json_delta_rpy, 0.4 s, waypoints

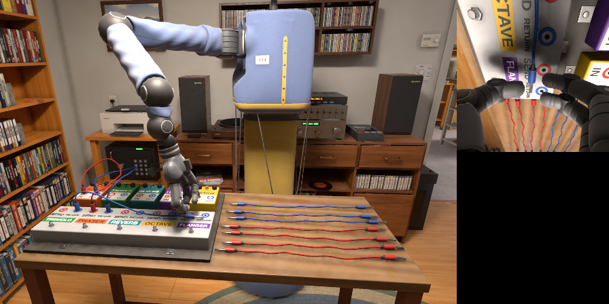R 810 -268 97, 0 25 -97, -100 0 0, 22, tips 0 -23 158, 15 22 160, -15 22 160. Base. Camera 1541 -42 537, -94 -13 -33, -13 99 -1

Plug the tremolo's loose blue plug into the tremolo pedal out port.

{"arm": {"position": {"x": 1.2, "y": -0.6, "z": -33.2}, "rotation": {"roll": 0.1, "pitch": 0.0, "yaw": -0.8}, "thumb": {"thumb_x": 0.0, "thumb_y": 0.2, "thumb_z": 0.1}, "index": {"index_x": 0.0, "index_y": 0.6, "index_z": -0.4}, "middle": {"middle_x": 0.0, "middle_y": 0.4, "middle_z": -0.2}}, "base": {"forward": 0.0, "left": -0.1, "turn_left": 0.0}}
